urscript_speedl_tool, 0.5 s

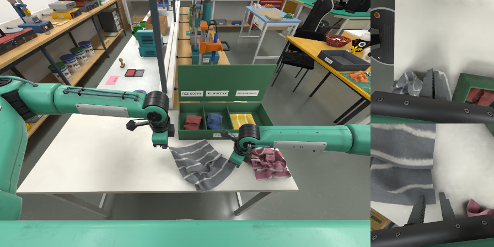R 223 620 294, -2 100 -2, 58 3 81, 28. L -83 486 310, 0 100 2, 0 -2 100, 2. Base. Head 0 49. Camera 633, 0 75 66, 100 0 0

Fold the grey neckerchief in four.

speedl(in_tool([0.000, -0.007, 0.001, -0.01, 0.01, 0.00]), a=5) # right
rq_move(210) # right
speedl(in_tool([0.000, 0.000, 0.000, 0.00, 0.00, 0.00]), a=5) # left
rq_move(255) # left
set_base([0.000, 0.000, 0.000])
set_head([0.00, 0.00])
